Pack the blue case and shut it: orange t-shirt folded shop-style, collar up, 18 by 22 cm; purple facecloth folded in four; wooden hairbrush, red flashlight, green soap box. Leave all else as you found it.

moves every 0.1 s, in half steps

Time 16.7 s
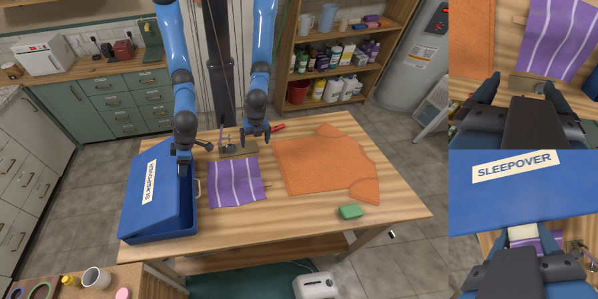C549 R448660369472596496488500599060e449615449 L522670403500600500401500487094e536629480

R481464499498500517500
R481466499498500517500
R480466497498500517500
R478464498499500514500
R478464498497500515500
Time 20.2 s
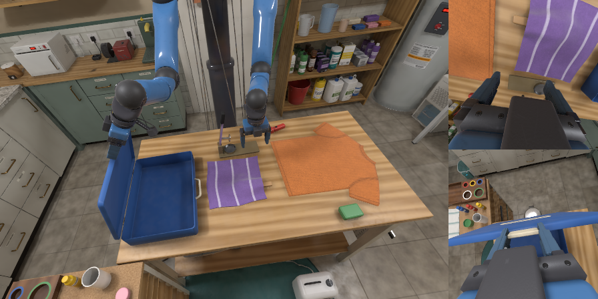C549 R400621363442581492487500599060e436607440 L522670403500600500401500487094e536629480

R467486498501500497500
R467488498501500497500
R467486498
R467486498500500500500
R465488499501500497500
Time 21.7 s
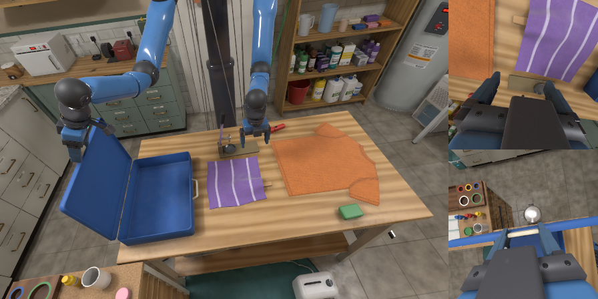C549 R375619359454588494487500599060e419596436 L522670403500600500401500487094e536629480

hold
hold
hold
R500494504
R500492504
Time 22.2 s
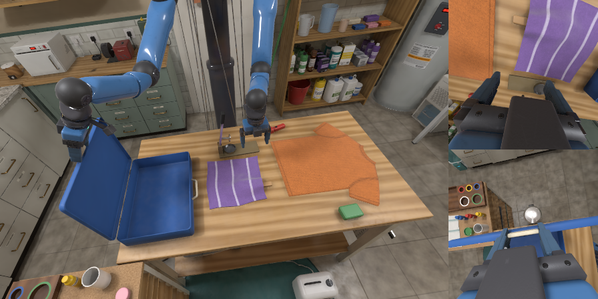C549 R375619360453588494487500599060e419597436 L522670403500600500401500487094e536629480

hold
hold
hold
R495496503501500497500
R487498501501500493500
R482496501501500490500
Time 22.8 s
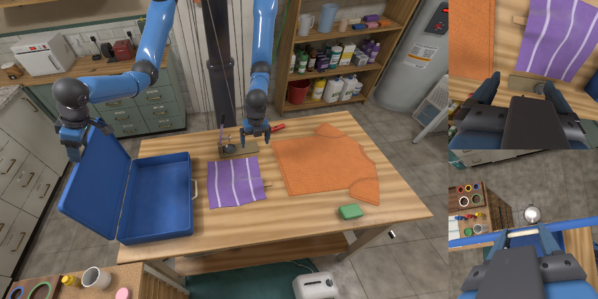C549 R373619360455589494487500599060e418596436 L522670403500600500401500487094e536629480

R484496500501500490500
R484496500502500492500
R485496502501500493500
R492494502
hold
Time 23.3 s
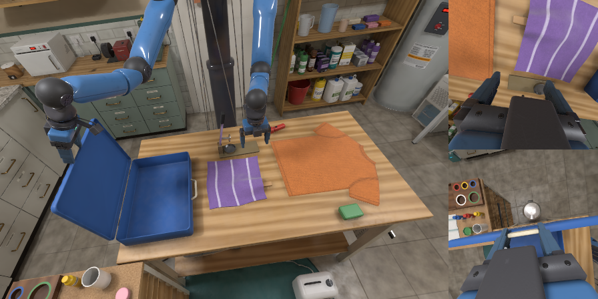C549 R369620359461592495488500599060e414592435 L522670403500600500401500487094e536629480

hold
hold
R501496502
hold
R501496502
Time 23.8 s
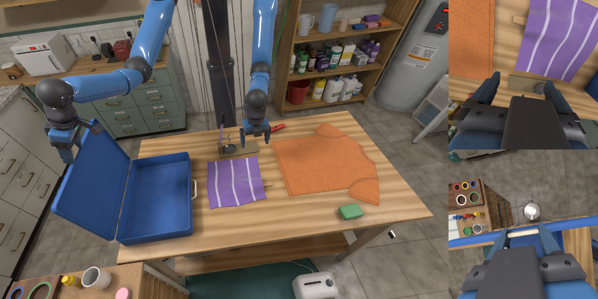C549 R369620359460592495487500599060e414592435 L522670403500600500401500487094e536629480

R501498502
hold
hold
R497498502501500497500
R489500501
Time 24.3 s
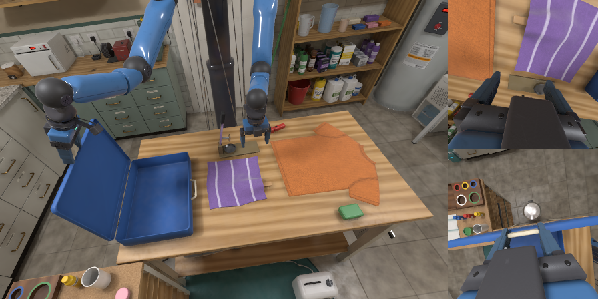C549 R368620359461592495487500599060e413591434 L522670403500600500401500487094e536629480

R487502501500500496500
R487502501501500497500
R487502501501500497500
R487502501
hold
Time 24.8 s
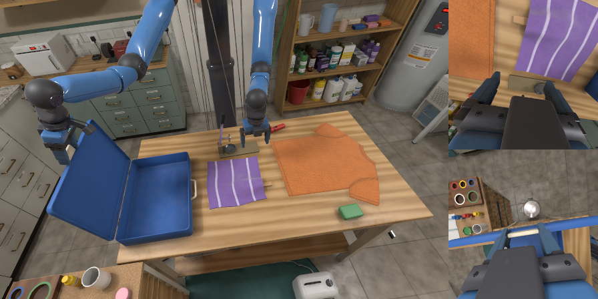C549 R365620358465594496487500599060e410588434 L522670404500600500401500487094e536629480

hold
hold
R492502502
R487504501
R484506500
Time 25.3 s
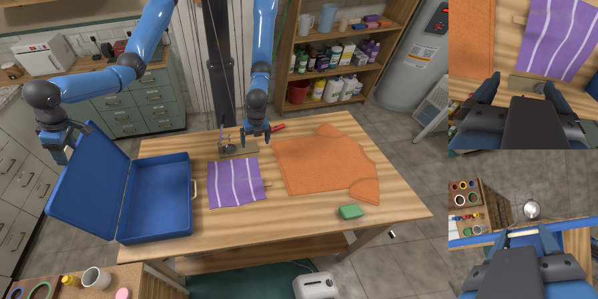C549 R363621358465594495487500599060e410587434 L522670404500600500401500487094e536629480

R484506500
R484506500
R484506500
R489506501
hold
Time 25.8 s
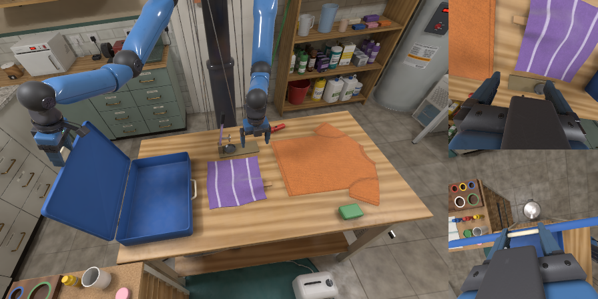C549 R360621358465594496487500599060e408585433 L522670403500600500401500487094e536629480

hold
hold
R494506501
R489508501
R487510501
R487510501500500504500
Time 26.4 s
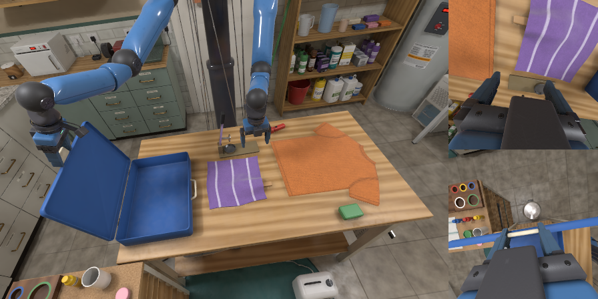C549 R359621358465594496487500599060e407584433 L522670404500600500401500487094e536629480

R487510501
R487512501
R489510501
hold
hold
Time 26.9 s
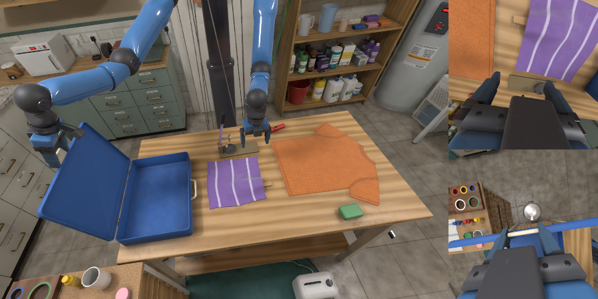C549 R356622357464593495487500599060e406582433 L522670404500600500401500487094e536629480

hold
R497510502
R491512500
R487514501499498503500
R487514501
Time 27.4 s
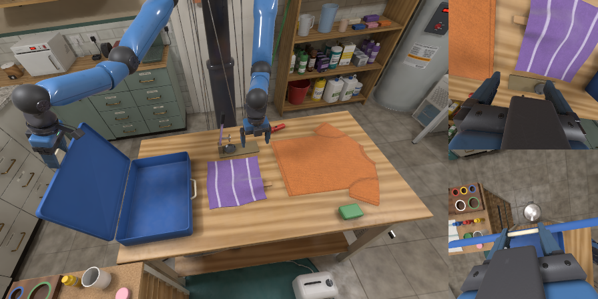C549 R355622357464593495487500599060e405581433 L522670404500600500401500487094e536629480

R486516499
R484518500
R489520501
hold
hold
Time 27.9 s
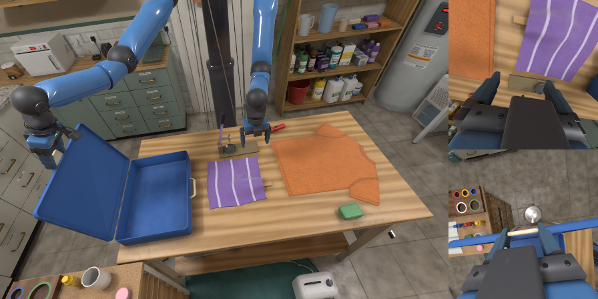C549 R353623357463593495487500599060e405580433 L522670404500600500401500487094e536629480

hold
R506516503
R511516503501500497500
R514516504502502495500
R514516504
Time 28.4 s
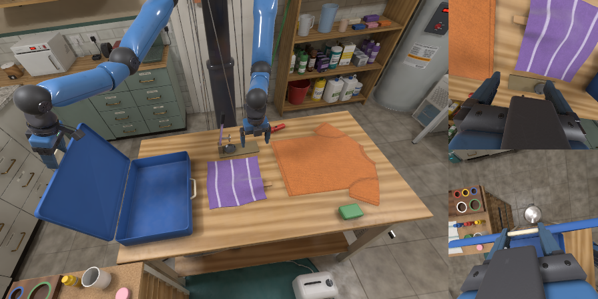C549 R355622357462592495487500599060e406582433 L522670404500600500401500487094e536629480

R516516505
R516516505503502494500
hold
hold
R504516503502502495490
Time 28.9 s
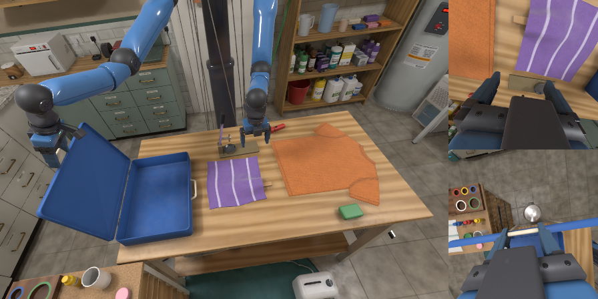C549 R356622357463593495487500599060e406583433 L522670404500600500401500487094e536629480

R504512503502502495510
hold
R504510503
hold
R503510505501500497507
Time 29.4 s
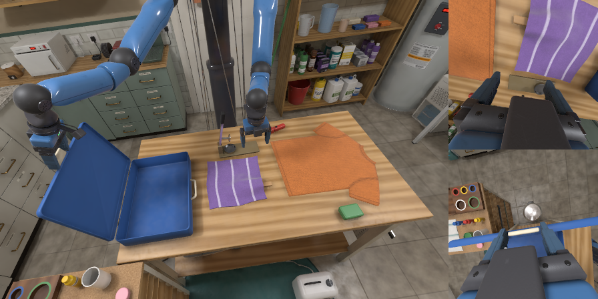C549 R357622357464593495487500599075e406582433 L522670404500600500401500487094e536629480

R502510503501500497500
R502510503
hold
R501508502
R503500501
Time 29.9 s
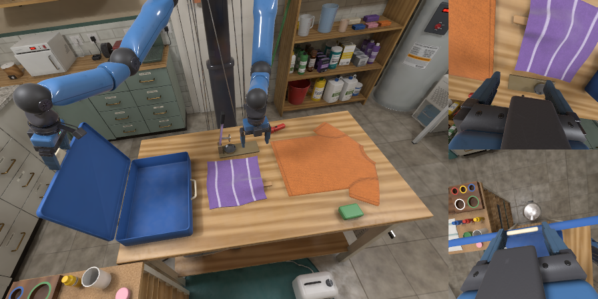C549 R357622358465593496487500599076e406583433 L522670404500600500401500487094e536629480

R507490501
R512474500
R515464503
R511474503
hold
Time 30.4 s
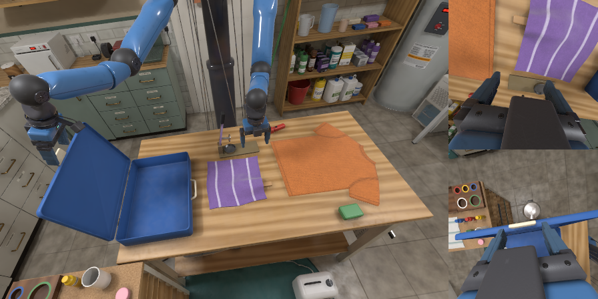C549 R359617358465594496487500599076e407583433 L522670404500600500401500487094e536629480

hold
hold
hold
hold
hold
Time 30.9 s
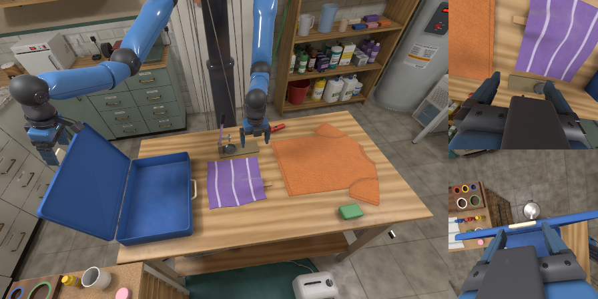C549 R359617358465594496487500599076e407582433 L522670403500600500401500487094e536629480

R500500500
hold
hold
hold
R500500500 B500502500
B500509500
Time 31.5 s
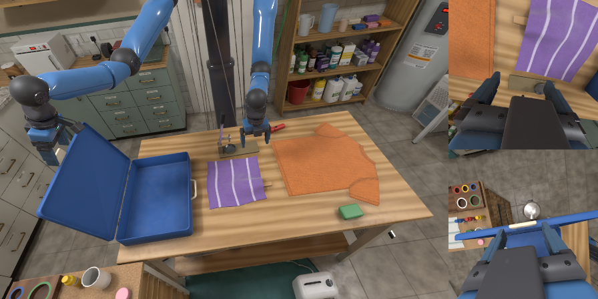C549 R359617358465594496487500599076e407582433 L522670404500600500401500487094e536629480

B500519500
B500529500
B499538500
B499545500
B499552499
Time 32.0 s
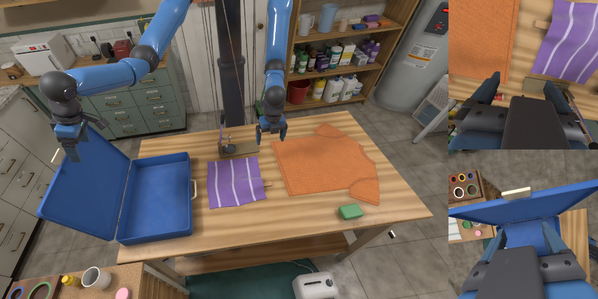C549 R379617361465594496487500599076e424582435 L542670406500600500401500487094e553629483

B500557499
B499561499
B499563500
B499564500
B500563500
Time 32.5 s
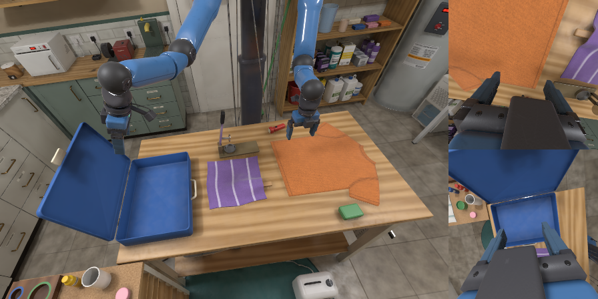C549 R413617366465594496488500599076e458582440 L576670411500600500401500487094e587629488

B499561499
B499557499
B499552500
B500546500
B500538500
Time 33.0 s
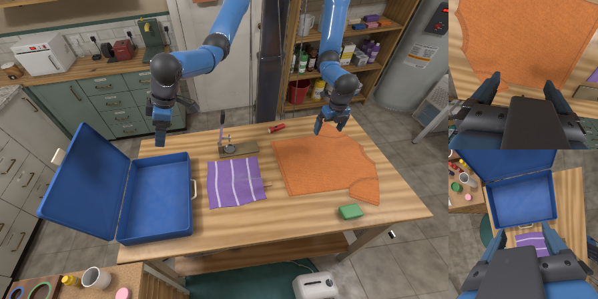C549 R443617370465594496488500599076e488582445 L605670415500600500401500487094e617629492

B500529500
B499519500
B499509500
hold
hold
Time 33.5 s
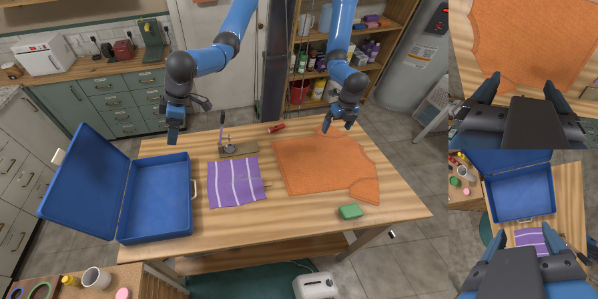C549 R449617371465594496488500599076e497582446 L612670417500600500401500487094e626629493

hold
hold
hold
hold
hold
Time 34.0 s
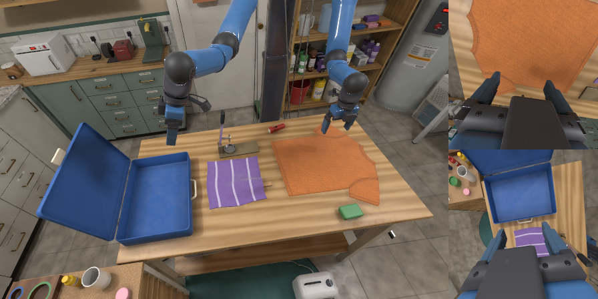C549 R449617371465594496488500599076e497582446 L612670416500600500401500487094e626629493

hold
hold
R524506502495500496497 L503504514500510500497
R553512505492498493500 L512508525500518500495
R564514508492498493500 L517510530500520500500
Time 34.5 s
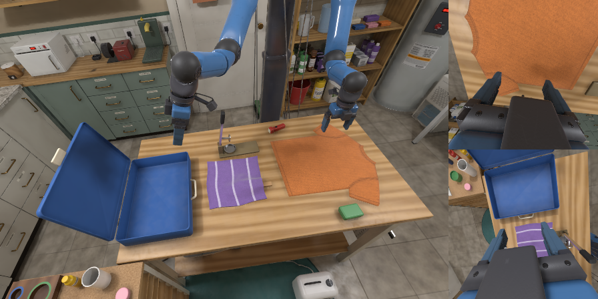C549 R456619372468594492487505599073e499588448 L613672420500600500400500496089e627631496

R565514509491498492496 L517510530500522500497
R562516509489498492500 L515510531500522500500
R558520509491498492500 L512510530500522500497
R558522509491496492500 L509510527500522500500
R556522510491498492496 L509510527500520500500
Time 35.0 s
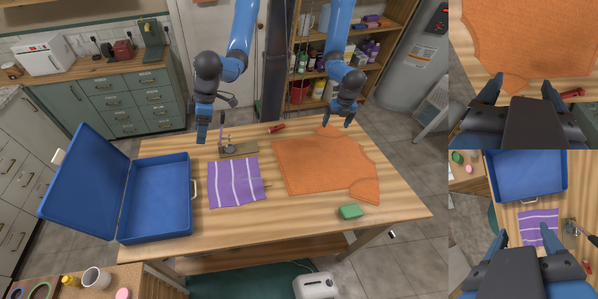C549 R473624374476595481485515598065e506602453 L617675428500600500402500517083e629635504

R558524509491498492500 L511510528500520500500
R560524510491498492500 L513510527500522500495
R559524511491498492500 L512512525500522500500
R559524511489498492495 L512512525500520500497
R557526511489498492500 L509510525502520499500
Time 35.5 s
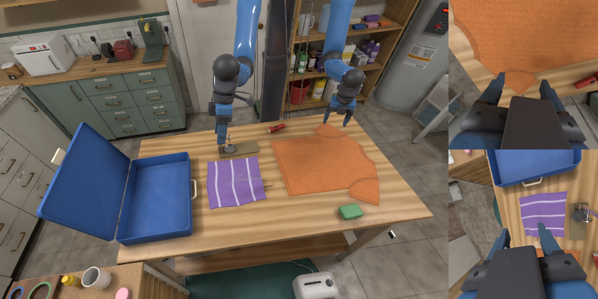C549 R489631377483594471485526595060e513613461 L620678435500600500407500537075e630638512

R557528511492498493500 L509510525502522499497
R554528515496498493500 L508512523500522500500
R558530518501498493496 L508512523500520500500
R559532524503498494500 L510510522500520500500
R559536531503500494500 L510512522500522500495
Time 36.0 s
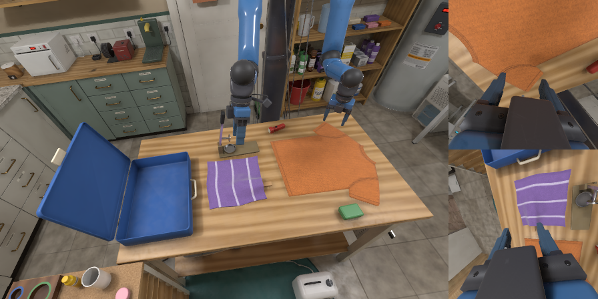C549 R505640382489595470485529595056e520622469 L622681441500600500417500555067e632640518

R559540536506500494500 L508512523500522500500
R559542540506498494496 L508512523500520500497
R558542545506500494500 L506510519500520500500
R557544548506500494500 L506510519500522500500
R557546548506498494500 L506512519500522500500
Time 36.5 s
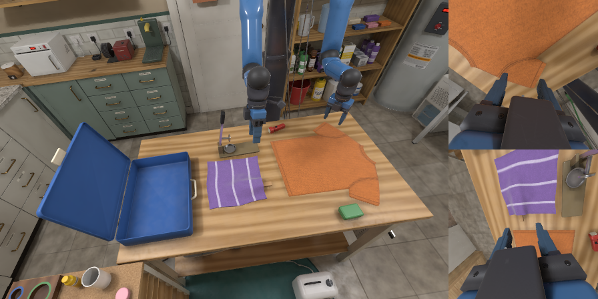C549 R522652394494597475486524596052e526629479 L624684447500600500430500571064e633641524

R555546549506500494496 L506512519500520500495
R551546549506500494500 L506512519500520500500
R548546549506498494500 L505512518500520500500
R545546548506500494500 L505512518500518500500
R540546546506500494496 L507510517500516500496
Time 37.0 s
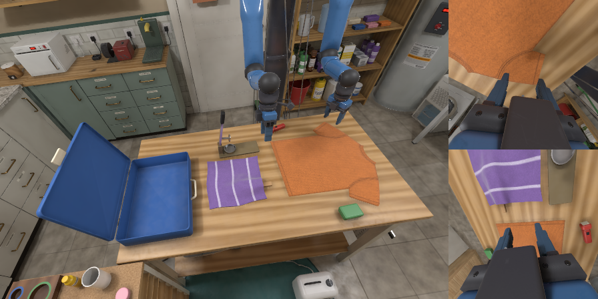C549 R535665408499598480487520597044e530636492 L626688452500600500445500583055e634642530

R535544542506500494500 L504512516500516500500
R531542538506500494500 L504512516500516500500
R527542535507500496500 L504512516500516500500
R524542535507500501500 L504512516500516500497
R524540535507498501500 L503512514499516498500
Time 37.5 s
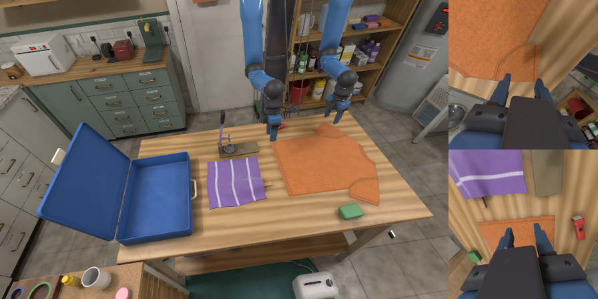C549 R543677418502599486487514598044e531639502 L627691456500600500458500591052e634642535

R522540536507498501497 L505512513499516498500
R521542534507500501500 L504514516500516500500
R520542532507500501500 L503514514500516500496
R518540531507500501500 L504512511500516500500
R516540532507500501500 L504512511500516500500
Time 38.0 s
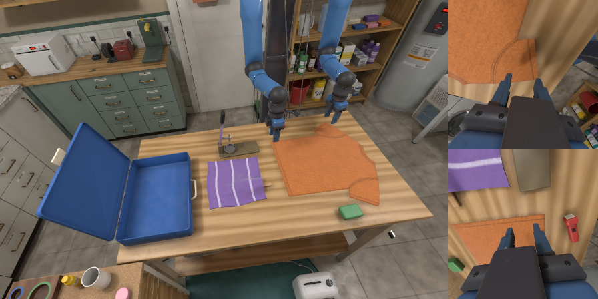C549 R548687426501600493487507599041e531641508 L628695460500600500471500596048e634642539

R512538530507500501500 L502514512500514500500
R510540531507500501497 L502514512500514500496
R508540530507500501500 L501514511500516500500
R506536527505500502500 L501512511500516500500
R503522517 L501506506
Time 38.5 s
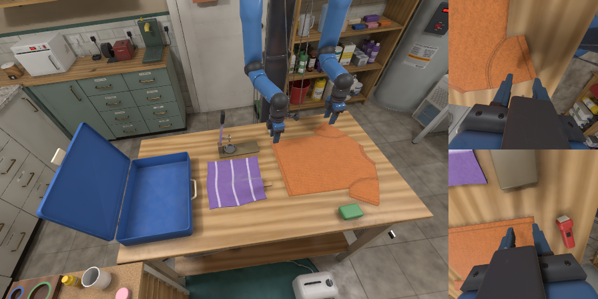C549 R551698434500600499487501599038e531641512 L629698463500600500486500599044e635642543

R500506504502500499500 L501502502500502500500
hold
hold
hold
hold
hold
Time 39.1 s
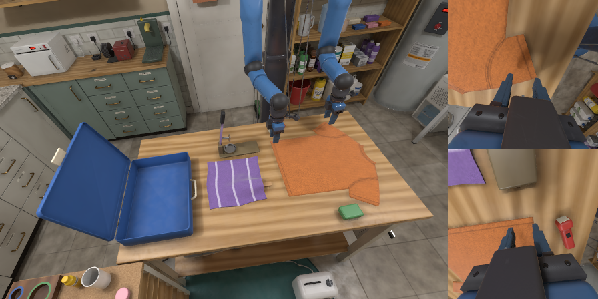C549 R551699435500600500487500599038e531641512 L629699463500600500487500599044e635642543

R503498501
hold
hold
hold
R500510500 L501508502
R503518501 L499518503
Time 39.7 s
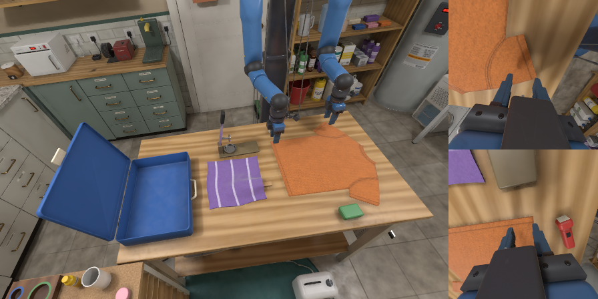C549 R551700435500600500487500599038e531641512 L629699463500600500487500599044e635642543

R503520501 L499522503
R503520501 L501520502
R503520501 L501520502
R501522502 L499522503
R501522502 L499522503
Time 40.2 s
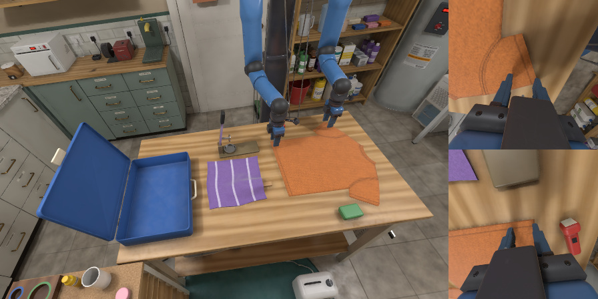C549 R552706435500600500487500599038e531641512 L629706464500600500487500599044e635642543

R503518501 L501518502
R502510499 L501510502
hold
hold
hold
L500500500
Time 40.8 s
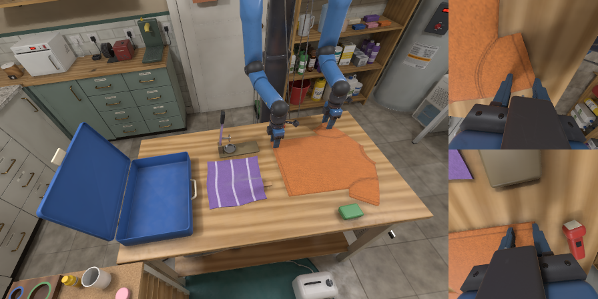C549 R552708435500600500487500599038e531641512 L629708464500600500487500599044e635642543

R500504500 L500502500
R500506500
R500506500 L500502500
R500504500
R501506502 L500502500
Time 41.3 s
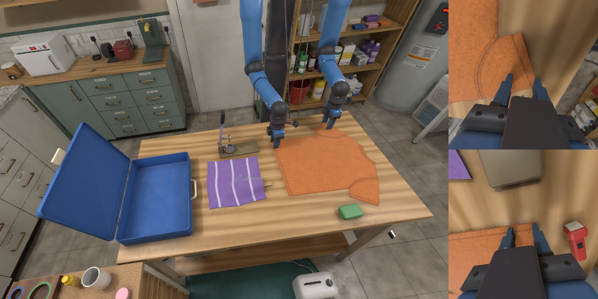C549 R552709435500600500487500599038e531641512 L629709464500600500487500599044e635642543

hold
L500502500
L499502498
L500504500
R499508503
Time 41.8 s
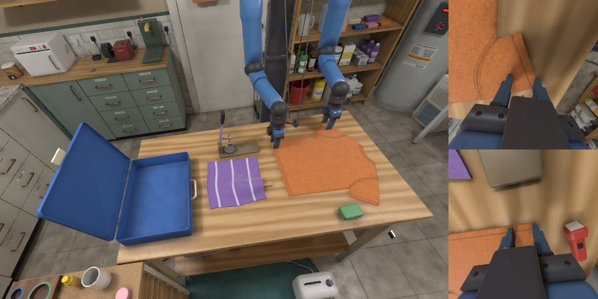C549 R552709435500600499487501599038e531641512 L629709464500600500487500599044e635642543

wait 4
L500504500
hold
R500506500501500502495 L500502500500502500494
hold
R501508502502500499500 L500504500
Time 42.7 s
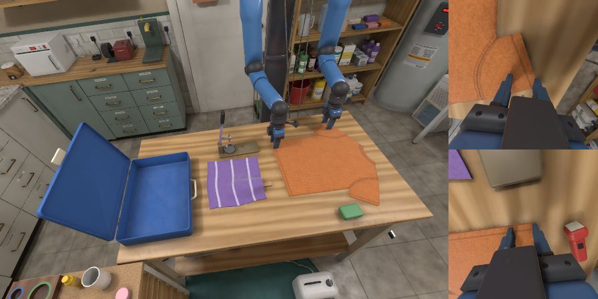C549 R553709435500600499487501599034e532641512 L629709464500600500488500599039e635642543

hold
R499506503
hold
R499508503502500499496 L499504498500498500495
hold
R499508503503500501495 L500504500500500500495
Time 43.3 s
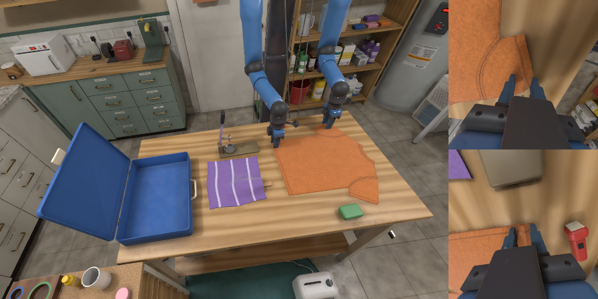C549 R553709435500600499487501599030e531641512 L629709464500600500487500599033e635642543

hold
R499508503500500500496 L502504499500500500495
hold
R499508503503500501495 L500504500500500500495
hold
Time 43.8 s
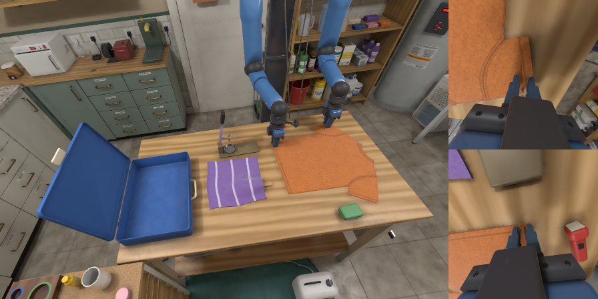C549 R553709435500600499487501599016e531641512 L629709464500600499487501599019e635642543

R499508503502500499496 L500504500500500500495
hold
R499510503503500501496 L500504500502500499496
hold
R499508503 L500504500500500500497
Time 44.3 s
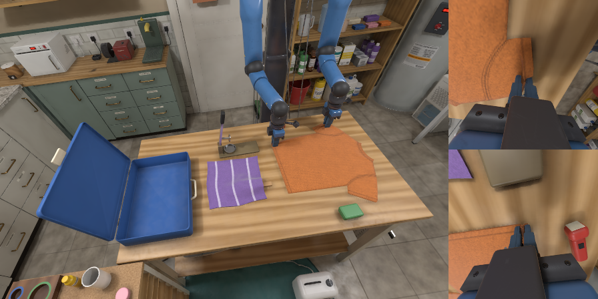C549 R553709435500600499487501599009e532641511 L629709464500600500487500599010e635642543

hold
L500504500500500500504
hold
hold
hold
R499508503502500499497 L500504500501500502497
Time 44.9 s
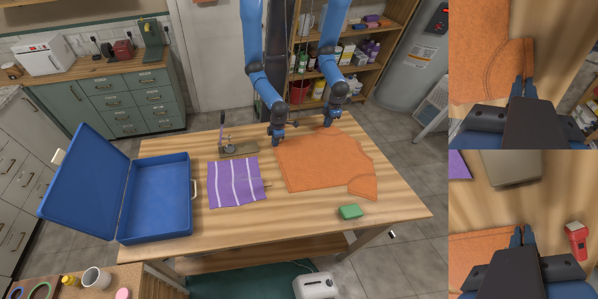C549 R553709435500600499487501599009e532641511 L629709464500600499487501599009e635642544

hold
hold
hold
hold
L499506498502500499503
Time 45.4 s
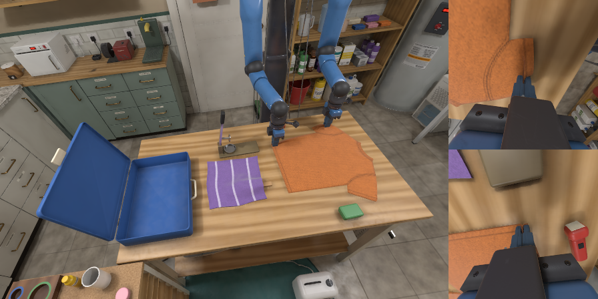C549 R553709435500600499487501599005e532641511 L629709464499600499487500599004e635642544

L499504498502500499495
R499510503 L500504500
hold
R497508504
L500504500500500500500
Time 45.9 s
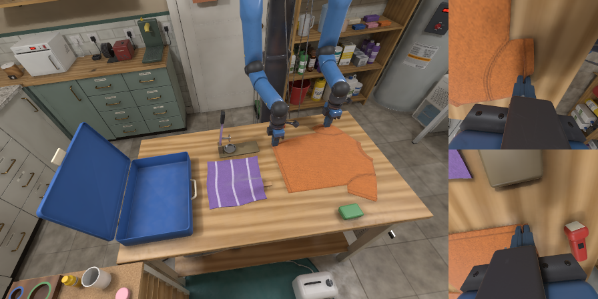C549 R553709435500600499487501599005e531641511 L629709464499600500487500599003e635642543

R499508503
hold
hold
R499510503
L500506500
R499508503
L500504500
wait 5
R499510503
L500506500
R499508503
L500504500
hold
hold
